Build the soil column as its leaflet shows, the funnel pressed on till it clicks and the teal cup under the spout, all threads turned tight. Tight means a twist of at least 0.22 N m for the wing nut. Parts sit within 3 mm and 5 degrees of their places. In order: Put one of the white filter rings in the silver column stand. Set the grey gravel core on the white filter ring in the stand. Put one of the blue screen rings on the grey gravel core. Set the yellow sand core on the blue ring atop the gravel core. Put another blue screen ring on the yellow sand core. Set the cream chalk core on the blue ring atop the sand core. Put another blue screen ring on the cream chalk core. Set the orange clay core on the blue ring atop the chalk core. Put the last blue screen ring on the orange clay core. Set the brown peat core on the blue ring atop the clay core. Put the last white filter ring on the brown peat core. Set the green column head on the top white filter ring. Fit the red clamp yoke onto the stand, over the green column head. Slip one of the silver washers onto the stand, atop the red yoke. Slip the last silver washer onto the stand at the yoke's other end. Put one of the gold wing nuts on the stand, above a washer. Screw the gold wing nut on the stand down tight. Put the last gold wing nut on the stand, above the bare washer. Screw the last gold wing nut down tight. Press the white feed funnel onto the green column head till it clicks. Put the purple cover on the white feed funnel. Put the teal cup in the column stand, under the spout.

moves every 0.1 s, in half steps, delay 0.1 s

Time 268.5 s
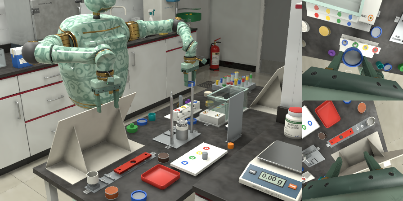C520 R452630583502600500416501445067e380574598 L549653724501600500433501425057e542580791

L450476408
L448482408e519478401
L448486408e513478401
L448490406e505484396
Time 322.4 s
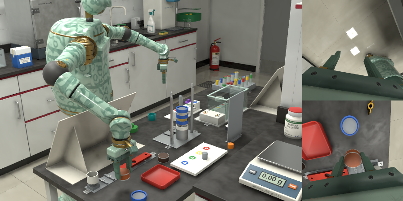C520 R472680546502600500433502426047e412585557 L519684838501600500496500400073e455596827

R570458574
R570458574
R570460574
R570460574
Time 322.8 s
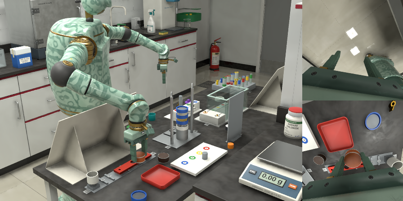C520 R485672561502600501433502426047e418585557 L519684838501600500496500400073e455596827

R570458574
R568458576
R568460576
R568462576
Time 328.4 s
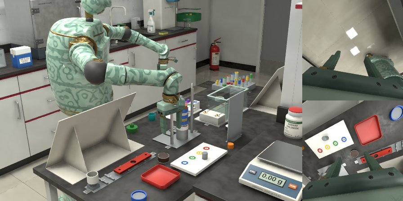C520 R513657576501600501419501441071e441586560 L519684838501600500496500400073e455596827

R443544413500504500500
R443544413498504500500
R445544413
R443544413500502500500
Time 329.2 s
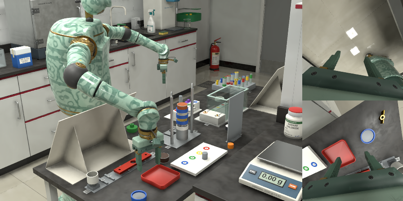C520 R491676541501600501417501445071e427588558 L519684838501600500496500400073e455596827

R461532437498502500500
R473522457
R486510478
R495502493
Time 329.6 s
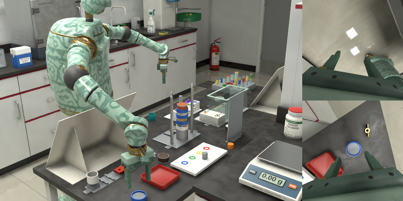C520 R482684527501600501416501446071e428590558 L519684838501600500496500400073e455596827

hold
hold
R502518498
R504536496
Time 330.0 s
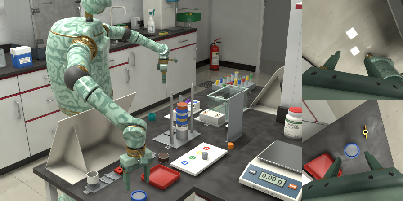C520 R482684527501600501416501446071e429590558 L519684838501600500496500400073e455596827

R504548496
R502548498
R500540498
R500528498
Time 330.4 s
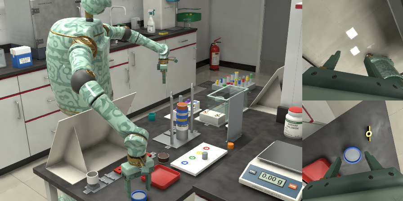C520 R482694526501600501416501446071e435596560 L519684838501600500496500400073e455596827

R500514500
hold
hold
R500498500500500498471
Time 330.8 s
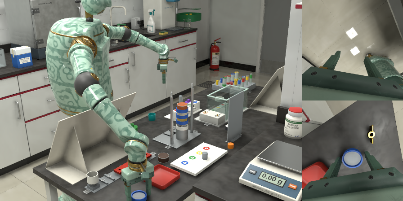C520 R482697526501600501416501446071e436597560 L519684838501600500496500400073e455596827

hold
R500500500500500500500
hold
hold
hold
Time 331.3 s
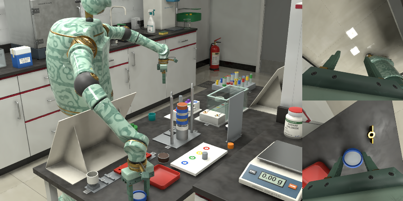C520 R482697526501600501416502446056e436597560 L519684838501600500496500400073e455596827

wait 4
R502484502
R503468506500498500500
R510456519500494500500
R520454538500492500500
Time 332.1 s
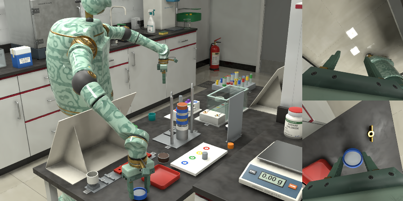C520 R483693527501600501417501445056e434595559 L519684838501600500496500400073e455596827

R534448558500492500500
R544442573502490500500
R549440582502490500500
R549440584502492500500
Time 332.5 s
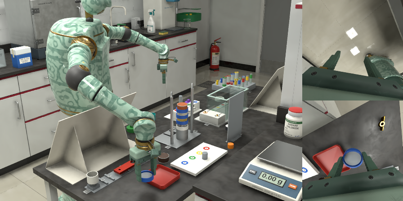C520 R492679542502600500421502439056e429589558 L519684838501600500496500400073e455596827

R549442584502492500500
R551442584500492502500
R551442586500492502500
R551444586502494500500
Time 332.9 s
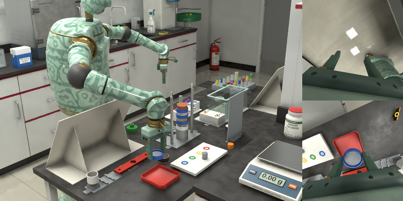C520 R503666560501600500425501434056e433588558 L519684838501600500496500400073e455596827

R553446586502494500500e545492509
R553448586500492500500e551488512
R553450588500492500500
R551454588500492500500
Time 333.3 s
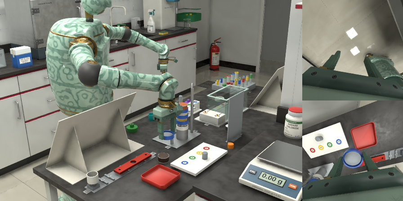C520 R514655579501600500428501430056e443586561 L519684838501600500496500400073e455596827

R552456590502494500500
R554458592502494500500
R554462592500494500500
R554468594500494500500
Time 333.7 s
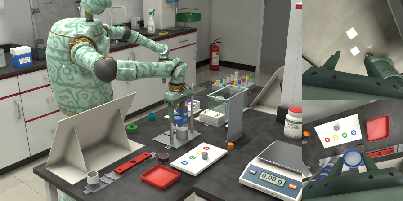C520 R525646599501600501431501427056e459584568 L519684838501600500496500400073e455596827

R552474598
R547480600500498498500
R537486605
R524492607
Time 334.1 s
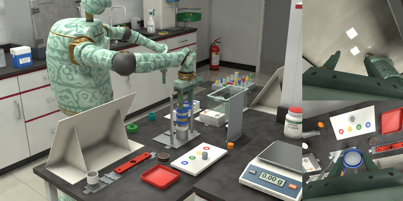C520 R535642620501600501433501426056e474582579 L519684838501600500496500400073e455596827

R504500607
R489508599
R482510576
R480510550
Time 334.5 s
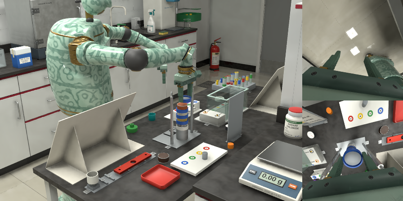C520 R534643639501600501433501426056e481581587 L519684838501600500496500400073e455596827

R485506525
R493502509500500500500
hold
hold
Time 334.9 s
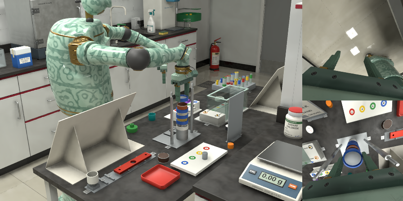C520 R532644644501600501433501426056e483581590 L519684838501600500496500400073e455596827

R500512496
R500524496
R500526498
R500520500
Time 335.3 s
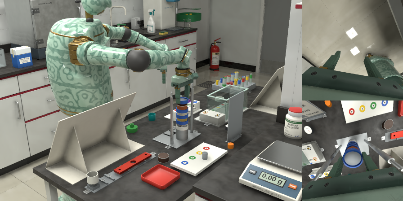C520 R532648644501600501433501426056e483584590 L519684838501600500496500400073e455596827

R498518500
R498514500
hold
R500502500
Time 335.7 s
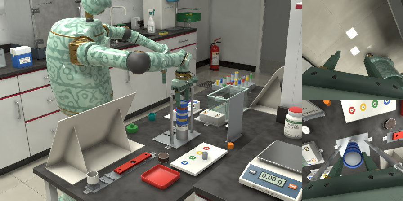C520 R532651644501600501433502426056e483585590 L519684838501600500496500400073e455596827

R500502498498500500500
hold
hold
R498502500500500500513
hold
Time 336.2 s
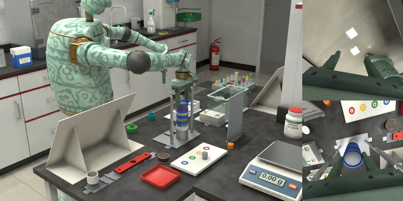C520 R532651644501600500433501426056e483585590 L519684838501600500496500400073e455596827

hold
hold
hold
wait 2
R500480500
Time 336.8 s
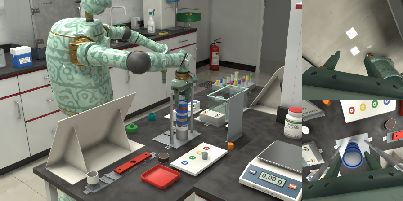C520 R532651644501600500433501426069e483585590 L519684838501600500496500400073e455596827

R503460494
R507450475
R511454451
R512464429500502500500
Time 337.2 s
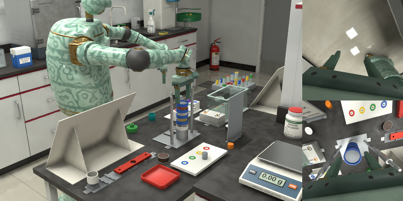C520 R533643640501600500433501426069e481581587 L519684838501600500496500400073e455596827

R505478414
R484496404500508500500
R463516401500516500497
R446534406500518502500
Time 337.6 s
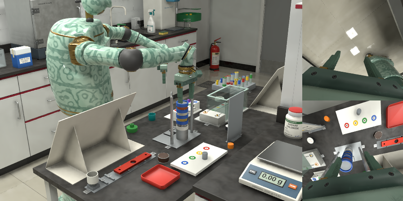C520 R532640622502600500430502429068e471581576 L519684838501600500496500400073e455596827

R441546415500518502500
R442562427500516500500
R444574440500514500500
R447586452500512500500
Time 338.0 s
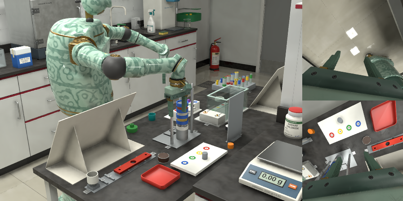C520 R521652604502600501421502438066e456586566 L519684838501600500496500400073e455596827

R450592460500512500500
R453594469500510500500
R459592473500506500500
R468574480500504500500
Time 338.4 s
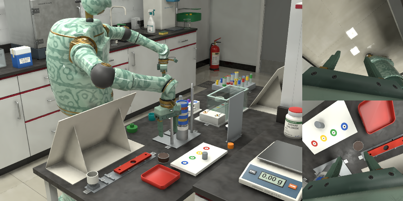C520 R511672597501600501417502445066e449592564 L519684838501600500496500400073e455596827

R477550489
R488524497
hold
R500500500
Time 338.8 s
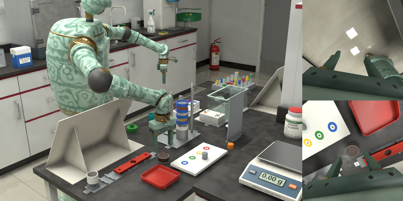C520 R507681594501600501416502446066e448594563 L519684838501600500496500400073e455596827

hold
R498502500
R500518500
R502536498
R502548496
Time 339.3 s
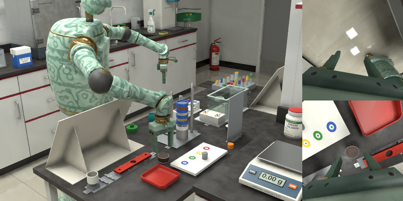C520 R507685594501600501416502446066e449596564 L519684838501600500496500400073e455596827

R500550498e519516512
R500542500
R500530500
hold
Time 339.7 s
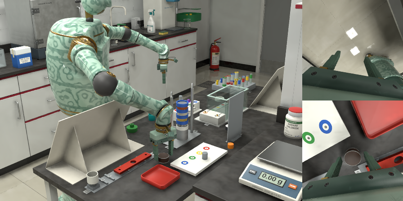C520 R507694594501600501416501446066e452599566 L519684838501600500496500400073e455596827

R500504500
R500500500
R500498500500500500467
R500498500
hold
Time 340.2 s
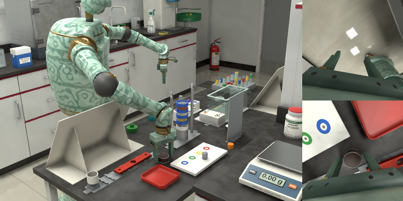C520 R508695594501600501416502446061e453600566 L519684838501600500496500400073e455596827

hold
hold
hold
R500476500
R502448502
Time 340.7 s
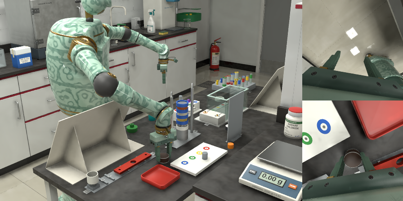C520 R508693594501600501416502446047e452599566 L519684838501600500496500400073e455596827

R510420505
R519404510
R529396515500496502500
R534394520500490502500
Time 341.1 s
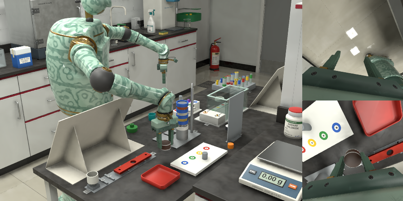C520 R511674596502600501417502445047e450592564 L519684838501600500496500400073e455596827

R541398527500488500500
R546404535500488500500
R551412548500486500500e553466526
R556420560500486500500
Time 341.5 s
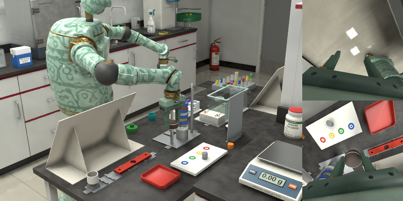C520 R521654603502600501422502437047e458586567 L519684838501600500496500400073e455596827

R557432571500486500500
R556444579500486500500
R546456590500488500500
R533466600500488500500
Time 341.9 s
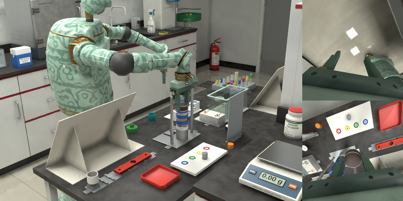C520 R531642618501600501428501430047e468582574 L519684838501600500496500400073e455596827

R515480604500490498500
R499494600500494498500
R491502580
R490504553
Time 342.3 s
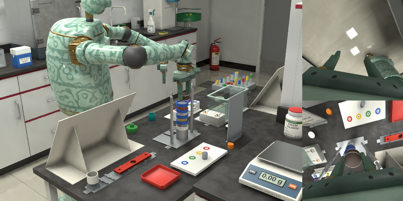C520 R533639641501600500432501426047e482578588 L519684838501600500496500400073e455596827

R491504527
hold
hold
hold
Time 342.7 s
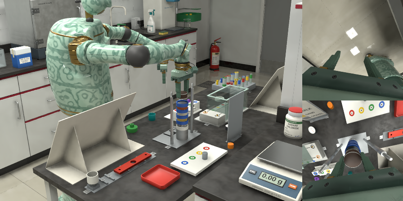C520 R532640644501600501432501426047e483578590 L519684838501600500496500400073e455596827

R500514498
R500526498502498502500
R500528498
R500522498500500500500
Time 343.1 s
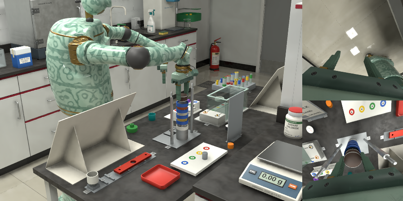C520 R532644644500600502433501426047e483581590 L519684838501600500496500400073e455596827

R498518500
R498514500
R498508500
hold
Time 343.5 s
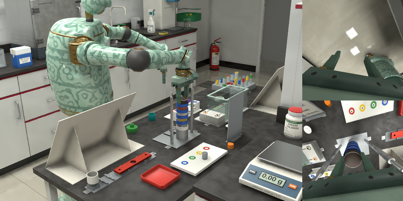C520 R532647644501600501433501426047e483583590 L519684838501600500496500400073e455596827

hold
hold
R500502500500500500514
hold
hold
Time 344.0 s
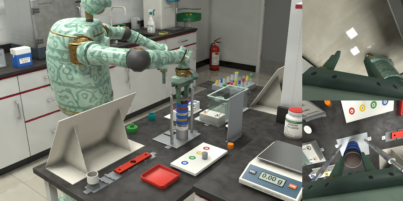C520 R532647644501600501433501426061e483583590 L519684838501600500496500400073e455596827

R498500498
hold
hold
hold
R500476500
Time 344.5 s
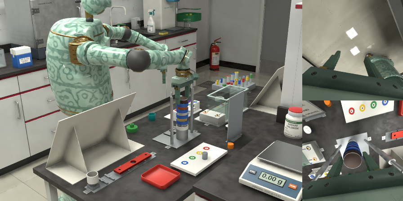C520 R532648644501600501433501426061e483583590 L519684838501600500496500400073e455596827

R498450502500496500500
R493432507500484500500
R489428513500472500503
R484438518500464500500
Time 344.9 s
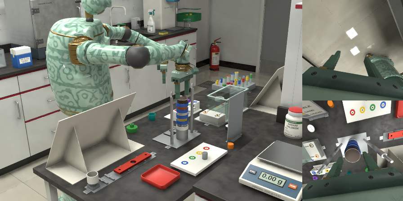C520 R531637645501600501439502421063e482576590 L519684838501600500496500400073e455596827

R477454526500462500500
R470470531500462500500
R466480536500462500500
R464490538498462500500
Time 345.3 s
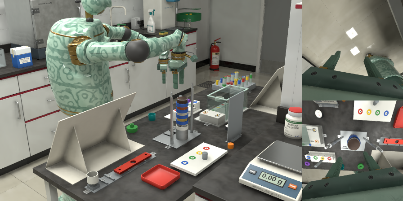C520 R526628651501600501463502407064e483573591 L519684838501600500496500400073e455596827

R462498538498462502503
R458510536500460502500
R456520533502460500503
R454528533500462500500
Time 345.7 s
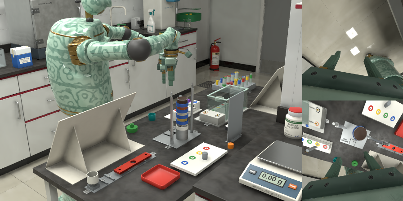C520 R517629658501600501492501400069e485574593 L519684838501600500496500400073e455596827

R452536531500462500500
R449546529500462500500
R445556526500462500500e507550509
R441568526500462502500
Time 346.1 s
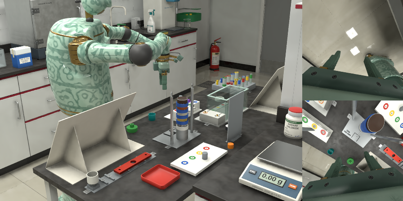C520 R508636664501600501516500401069e486579594 L519684838501600500496500400073e455596827

R439574525500462500503
R439576523500462500500
R441578520500460500500
R444578516500462500500
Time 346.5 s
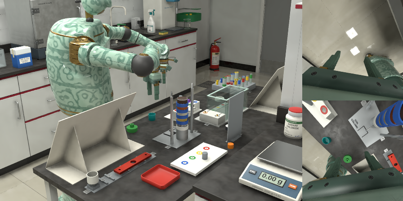C520 R496651670501600501543500410072e487591597 L519684838501600500496500400073e455596827

R448574512500464500500
R459562508500472500500
R472546503500480500503e486544502
R484522500
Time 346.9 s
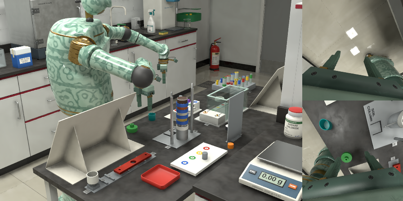C520 R485668673501600501566500425073e485606600 L519684838501600500496500400073e455596827

R494506499
hold
hold
hold
hold
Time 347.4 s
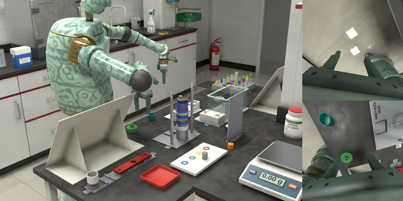C520 R484670673501600501568500427075e485607600 L519684838501600500496500400073e455596827

B500501497
B500505489
B501511478
B501517466
B501522454
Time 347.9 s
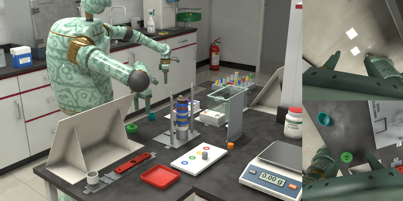C520 R483670672501600501564500424075e479607600 L526683836501600500492500400073e463596828

B502526444
B503530436
B503533429
B503535425
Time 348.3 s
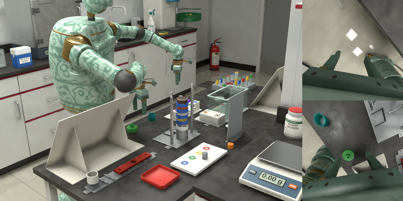C520 R479670671501600500550500414075e462607600 L550684825501600500474500403073e488596827

B504537422
B504537421
B503536422
B503535426
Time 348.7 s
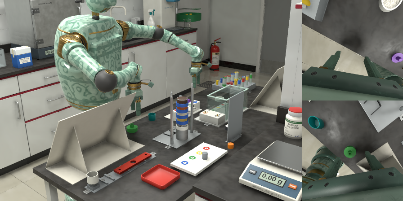C520 R474670670501600500529500404075e441607605 L578684804501600500453500412073e519596820

B503533432
B503529439
B502524448
B501520458
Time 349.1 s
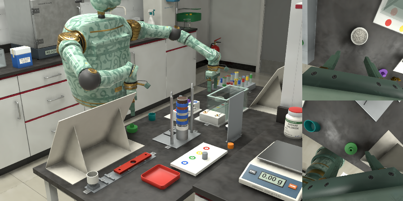C520 R470670671501600500510500400075e425607613 L598684781500600500437500423073e542596809

B501515469
B500509482
hold
hold
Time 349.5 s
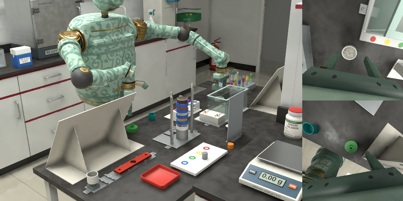C520 R469670671501600500502500400075e421607616 L605684772500600500431500428073e549596805

hold
hold
R502516502500498500500 L499500510500498500500
R504532502500496500500 L496500520
